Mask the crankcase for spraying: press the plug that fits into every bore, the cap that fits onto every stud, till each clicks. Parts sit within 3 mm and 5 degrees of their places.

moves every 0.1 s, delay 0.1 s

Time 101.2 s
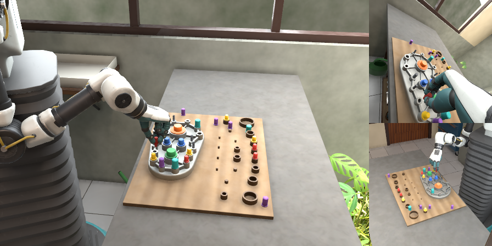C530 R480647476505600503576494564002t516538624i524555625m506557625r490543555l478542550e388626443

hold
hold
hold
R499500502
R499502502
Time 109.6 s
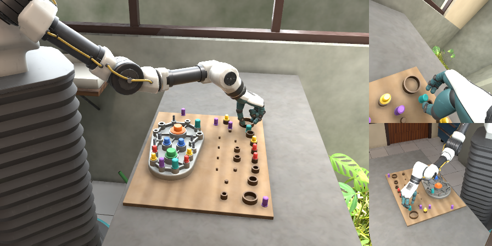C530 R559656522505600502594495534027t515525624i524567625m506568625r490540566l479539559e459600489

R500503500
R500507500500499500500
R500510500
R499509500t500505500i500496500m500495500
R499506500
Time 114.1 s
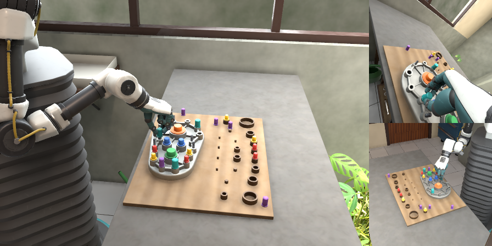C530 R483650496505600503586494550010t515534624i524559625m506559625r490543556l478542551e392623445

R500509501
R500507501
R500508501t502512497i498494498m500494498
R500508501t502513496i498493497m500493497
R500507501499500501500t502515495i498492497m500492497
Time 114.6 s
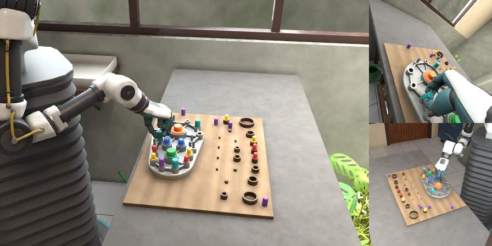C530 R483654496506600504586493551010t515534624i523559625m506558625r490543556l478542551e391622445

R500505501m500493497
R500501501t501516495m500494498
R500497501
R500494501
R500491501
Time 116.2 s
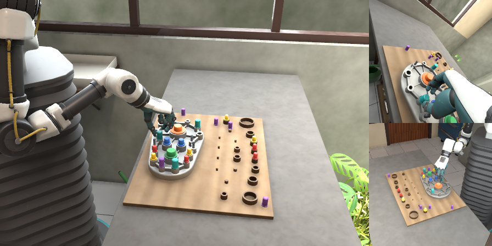C530 R484648496505600503586494551022t515528624i523565625m506566625r490543558l478541552e393623445

R553496505500496501500r500497504l500499503
R558499505500496500500r500497504l500500502
R558500505500497500500r500498503
R558500505499497500500r500500502l501500502
R558501505499497500500r500500502
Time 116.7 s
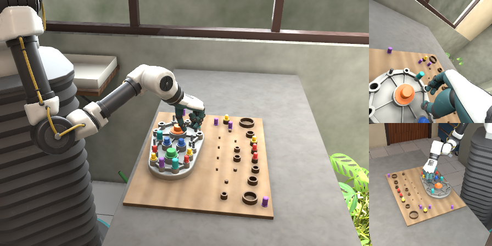C530 R510647498504600503583495556021t515529624i523565625m506565625r490540564l478540556e419621443

R557502505500496499500l500500502
R557503505500496499500l500500502
R556503505500496499500
R556504505500497499500
R555505505500497499500
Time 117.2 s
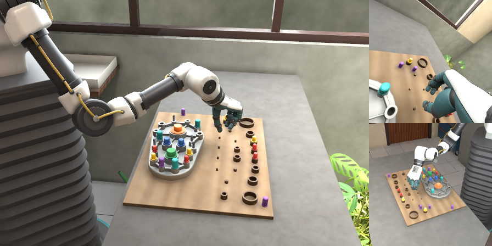C530 R541649500503600503579496561021t515529624i523565625m506565625r490540566l479539559e446613457

R551506505500497499500
R545506504499497499500
R531509503499498499500
R517511502
R505509502500499499500
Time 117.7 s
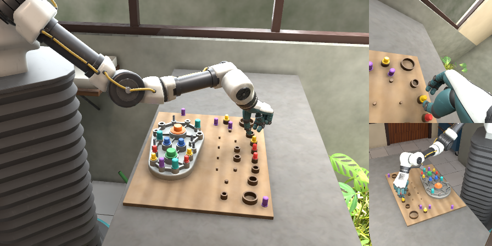C530 R560653501503600503577496564021t515529624i523565625m506565625r490540566l479539559e462601469

R500503501
hold
hold
R498499501
hold
hold
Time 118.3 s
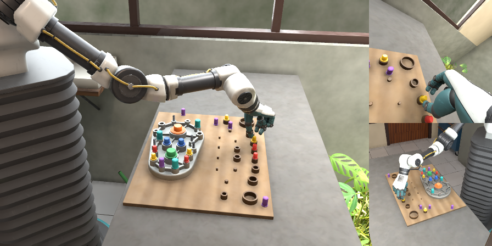C530 R561655501504600503576495564021t515529624i523565625m506565625r490540566l479539559e464599471

hold
R497497500
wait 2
R499498500
hold
R499499500
R498502499
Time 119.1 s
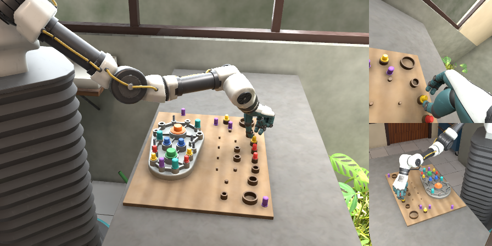C530 R561655501504600503576495564021t515529624i523565625m506565625r490540566l479539559e464599471

R498506499
R498509499
R498508501t500505500i500496500m500495500
R498505501
Rt500505500i500496500m500495500
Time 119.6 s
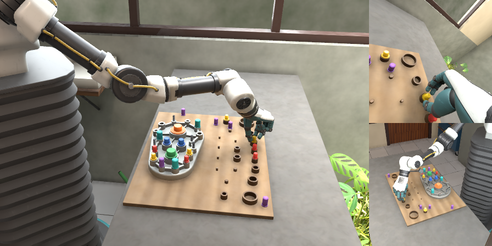C530 R561659501504600503576495564017t515531625i523563625m506563626r490540566l479539559e464599472

Rt500505500i500495500m500494500
Rt500505500m500495500
Rt500505500i500495500m500494500
Rt500500499i500495500m500499499
Rt500502499i500498500m500498499
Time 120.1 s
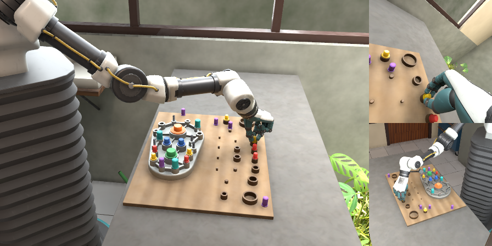C530 R561660501504600503576495564006t515535625i524557626m506557626r490540566l479539559e464598472

R499494500t500509497i499498498m500495497r500500499
R499483500t501516495i499496498m500493497r500500497l500500498
R492475500l501500497
R478475500t500513496r500500497
R463481501i499493498m499492497r500500497l501501498
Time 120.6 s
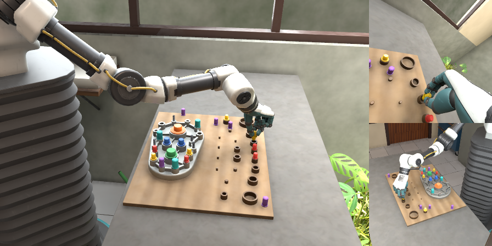C530 R560654501504600503576495564004t516538624i524557625m507556626r490540563l479540557e463600470

R451485502t500514495i498493497m499491496r500500497l500500498
R443488502t501516495i498492497r500500497l500500498
R440490502t501517494m500491496r500500497l500500498
R440491502l500501498
R443493503r500501498l500501498
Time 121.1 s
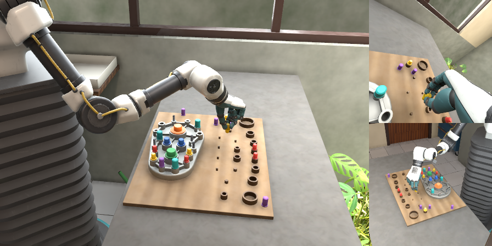C530 R535648502505600503576495564003t516538624i523557625m506556626r491540559l479540554e444614457

R447495503
R460499502
R474504501t500517494m499491495r499501499l500501498
R488505501
Rt499512496i499494498m499493497
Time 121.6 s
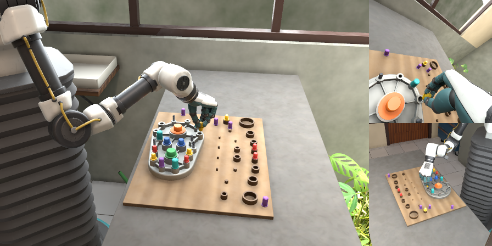C530 R516648502504600503576495564003t516538624i523557625m506556626r490541557l478541551e428620449

Rr500501499
hold
Rr500502499
R499498501
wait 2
R500498501
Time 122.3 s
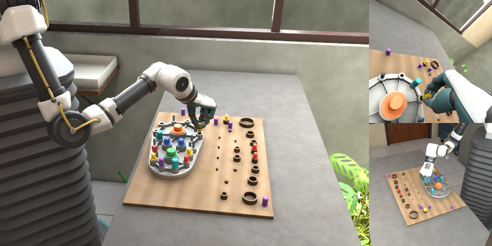C530 R515648502504600503576495565004t516538624i524557625m506556626r490543556l478542550e427620449

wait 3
R499501501
R499504502
R498507502
R499508501
R499510500
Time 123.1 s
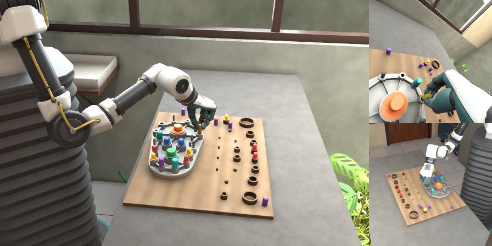C530 R515650503504600503576495565004t516538624i524557625m506556626r490543556l478542550e427620449

R499512501
R499512501
R499511501
R499513500t500514495
R499515500t500516494i499494497m500493497
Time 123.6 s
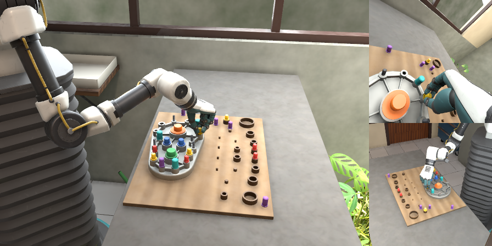C530 R515653503505600504576494565003t515537625i524556625m506555625r490543556l478542550e426621450

Rt502519493i499494497m500492496
Rm500493497
R499507500
R498502500
R499498500
R499495501
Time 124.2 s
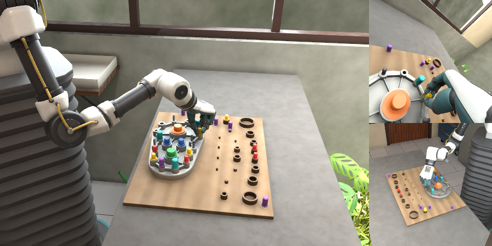C530 R515654503505600503576494565003t516537624i524556624m506555624r490543556l478542550e426621450

R499494501
Rt500515495i498494498
Rt500516494i498493498m499491496
Rt501517494i498492498m499490496
Ri498492497
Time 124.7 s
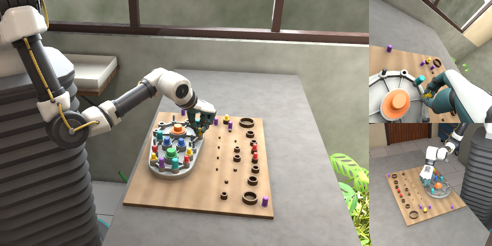C530 R515653502503600503576495565004t516537624i524556625m506555625r490543556l478542550e426621450

R499496501t500509497i499496498m500496498
R499498501t500501500i500501500m501501500
R499499501t500498500i500503500m501503500
Rt500496500i500505500m500505500
R499494500t500492499i500509500m500509500r500499502l500499501
R500484500i500506500m500510499r500496503l501498505
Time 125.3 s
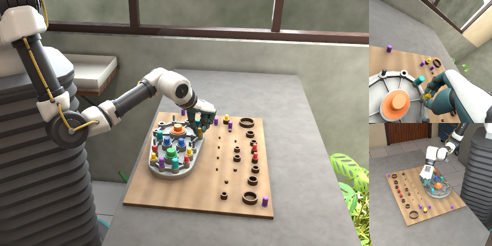C530 R515653503504600503576495565011t516534625i524560625m506558625r490543556l478542550e426621450

R512481496t499496500m500506500r500499505l500499504
R530487491m500501500r500499503l501498504
R546497486r500501505l500499504
R555502484l501499504
R556504484r500501503l500500503
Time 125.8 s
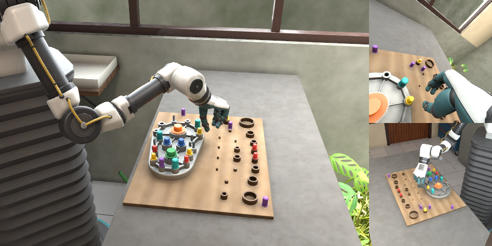C530 R528648499503600503576495565022t515528625i524565625m506565625r490541562l478539557e435617449

R556505483r500500502
R553505484l500500501
R549506485
R539507488r500499501
R526509492
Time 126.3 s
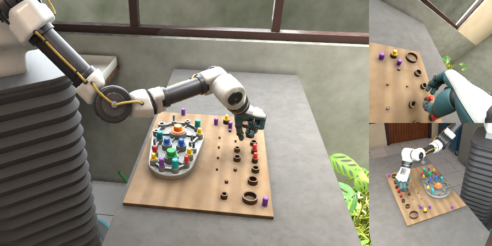C530 R554652491503600503576496565022t515528625i524565625m506565625r490541565l478539559e455606456

R512508496
hold
hold
hold
hold
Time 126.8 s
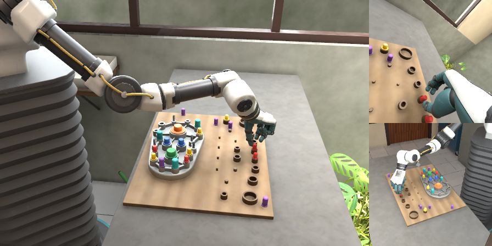C530 R559655489504600503576495565022t515528625i524565625m506565625r490540566l478539559e461601461

R499503501
R499507500
R498510500
R498509500500500499500t500506499i500496500m500496500
R498506501
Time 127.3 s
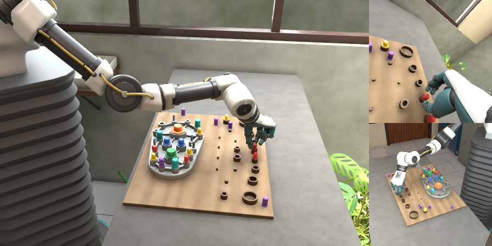C530 R560658489504600503576495565021t515528625i524565625m506565625r490540566l478539559e462601462

R498503500t500506500i500496500m500495500
Ri500496500m500495500
R499498500t500503500i500496500m500495500
Rt500504500i500496500m500495500
Rt500503500i500496500m500499500
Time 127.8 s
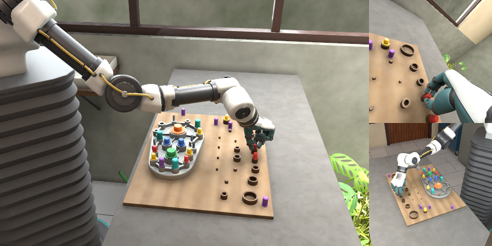C530 R560660489504600503576495564008t515535625i524558625m506558625r490540566l478539559e461601462

Rt500500499i500495500m500501500
R498496500t500503499i499500500m500498499
R498487500t501509497i499498499m500494498r500500499l501500499
R496477502t501515496i498496498m500492497r500500497l501500497
R485471510500499500500t501513496
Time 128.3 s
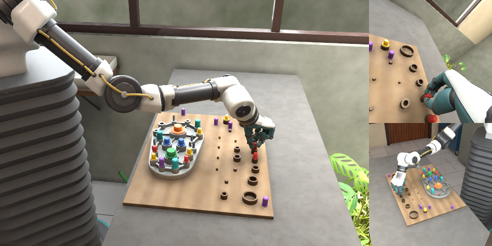C530 R559657489504600503576495564005t515536624i524557625m506556626r490540565l479539559e461601462

R470472519500497500500i499494498r500500497
R457475526501496500500t501513496r500500497l501500497
R452478530501496500500t501514495i499493497m499492496
R450482532500496501500t501516494i498492497m499491496r500500497
R450484533500496501500r500500497l500500498
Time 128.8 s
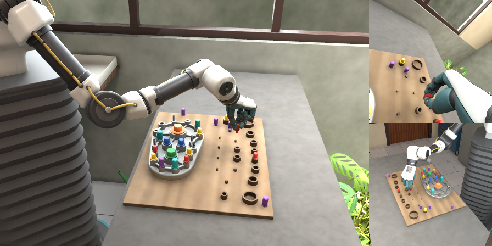C530 R543646499505600504573494568004t516537624i524556625m506556625r490540561l479539555e451609456

R450487532500495501500t501516494
R449489533500495501500r500501498l500501498
R449492533500495501500
R449495533500495500500
R454503530500496500500r499501499l500501499
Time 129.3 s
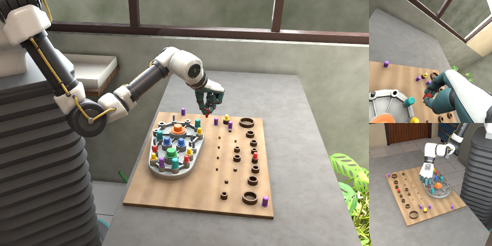C530 R519641515504600504568494573003t516538624i524556625m506556625r491541558l479540552e436619461

R460511526500496501500
R474518517500497501500
R488519508r500501499l500501499
R497513502
R499505501
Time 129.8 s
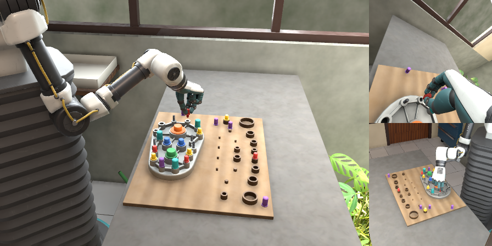C530 R506647523504600504564495576003t516538624i524556625m506556625r490542556l478541551e421624472

hold
hold
hold
R499500500
R499503500
R499506500
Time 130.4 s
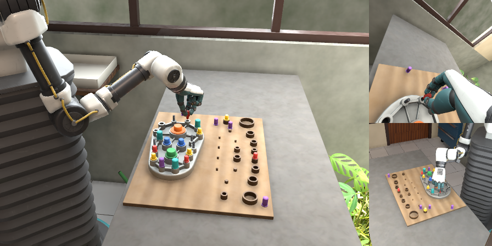C530 R506649523504600504564495576003t516538624i524556625m506556625r490542556l478542551e420624472

R499508501
R499510501t500515495r500501500
R499511500
R499511500
R499511500
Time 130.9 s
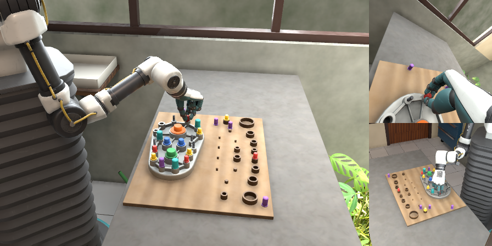C530 R506653523504600504564494576004t515537624i524556625m506556625r490543556l478542551e419625471

R499513500
R499515500
R498515500t502518494
R498513500
R498507500
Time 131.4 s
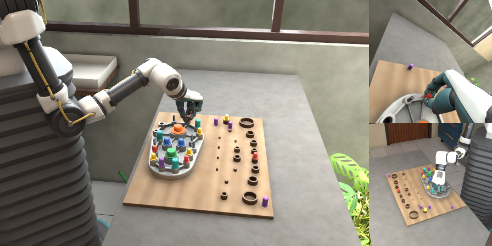C530 R506654524505600505564493576003t515536625i523555625m506555624r490543556l478542551e419625471

R498501500
R498497500
R499494500
R499494501
R499494501
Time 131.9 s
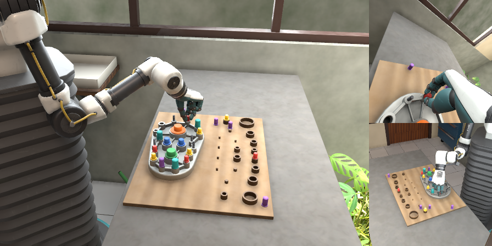C530 R506653523503600504564495576004t515537625i524556625m506556625r490543556l478542551e419625471

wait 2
R499497501t501509497i499496498m500495498
R499498501t500499500i500499500m500499500
Rt500498500i500502500m500502500
R499497500t500497500i500505500m500505500
R498490500t500492500i500510500m500510500r500499502l500499501
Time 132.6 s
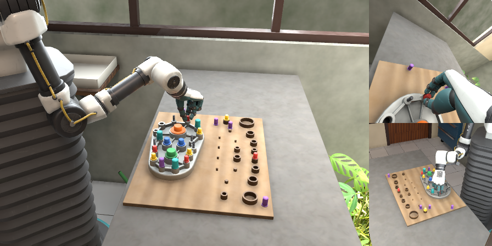C530 R506653524504600504564494576009t515534625i524558625m506558626r490543556l478542551e419625471

R501483500t500493499m500509499r500498504l500498505
R516484502t500496499i500504500m500505500r500499503l500499504
R533492504t500498500i500501500r500499506l501498504
R546500506l501499504
R551505507500499500500r500499505l501499504
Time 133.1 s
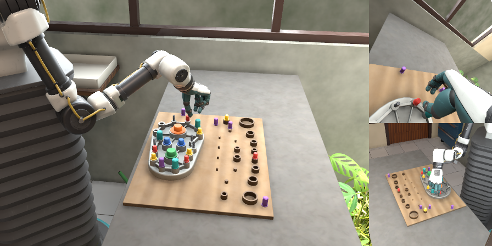C530 R514648524504600504564495576023t515528624i524565625m506566625r490541562l478539555e426623472

R552508507r500500502
R551509507t500501500r500500502
R545508506l500500501
R539507505
R527508503
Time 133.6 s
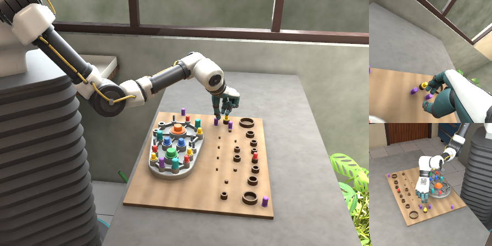C530 R538653527503600504564495577023t515528625i524565625m506566625r490540566l479539559e447613479

R516509502
R505507501
R500502501
hold
hold
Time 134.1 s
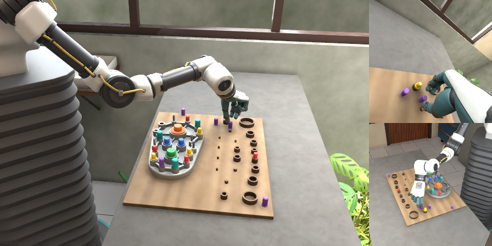C530 R544656528503600504564495577023t515528625i524565625m506566625r490540566l479539559e453607482

hold
R499504500
R499508500
R498511500
R499509500t500507500i500495500m500495500
R498507500
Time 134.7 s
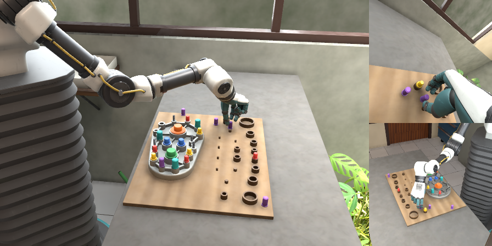C530 R544659528503600504564495577023t515528625i524565625m506566625r490540566l479539559e453607482

R499503500i500495500m500494500
Rt500506500i500495500m500494500
Rt500506500i500495500m500494500
Rt500501500i500494500m500494500
Rt500506498i499498499m500498499
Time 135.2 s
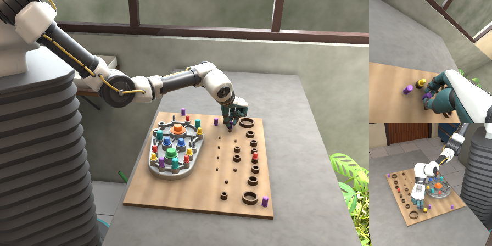C530 R544662528503600504564494577008t515535625i524559626m506558626r490540566l479539559e453607483

Rt501513495i499496498m500496497r500500498l500501498
R498496500t502520493i498494497m499494496r500500497l501500497
R498488500t502519493i498492497m499492496l501500497
R497478498i498490497m499491496r500500497l501501497
R489473490500497500500i498490496m500492496r500500497l501500497
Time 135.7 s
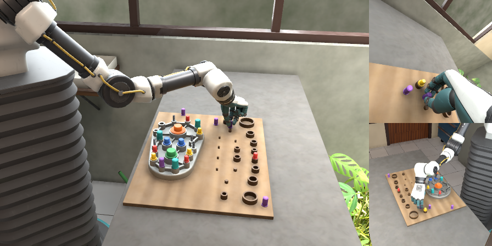C530 R544660528503600504564495577004t515538624i524558626m506557625r490540563l479539557e453607482

R478473479500494500500i498489496l500500498
R468476468500491500500t501514495i497487495m500497499r500500497l500500498
R463479463500490500500m500500501l500500498
R460483461500489501500
R459485461500489501500t502513495m501502501r499501498l500501498
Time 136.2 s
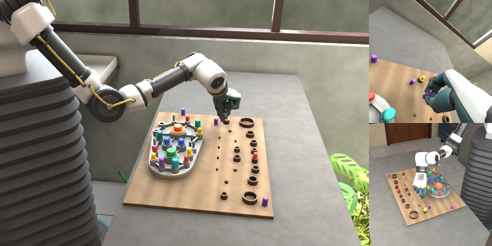C530 R534649517504600504556494583000t515541623i524560626m505551623r491540559l479540553e447613467

R460486461500489501500
R460487461500489501500
R462489463500489501500i498488496r500501499l500501499
R467493468500490501500
R476501478500493501500i497487495r500501499
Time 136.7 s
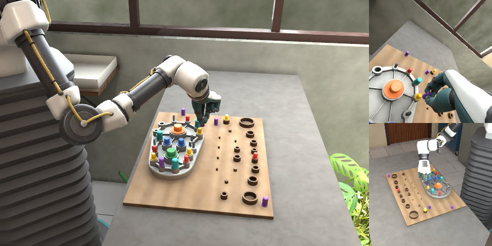C530 R515643498503600505540495591000t515541623i525560626m506551623r490541557l478541551e438610434

R486507488500496501500i496485494r500501499l500501500
R494507496
Rt503512495i497487495
hold
hold
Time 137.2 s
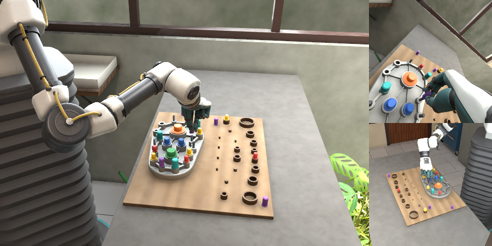C530 R509645492502600505534495594000t514542623i525560626m506552623r490543556l478542551e436604422

Ri496485494m500501501
hold
hold
Rt504509497i496487495m500502501
Rt504507498i496489496m500503502
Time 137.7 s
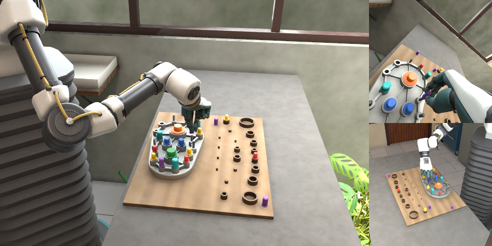C530 R509645492502600505534495594000t514542623i525559626m506552624r490543556l478542551e436604422

hold
hold
R500503501
R500507501
R500510501
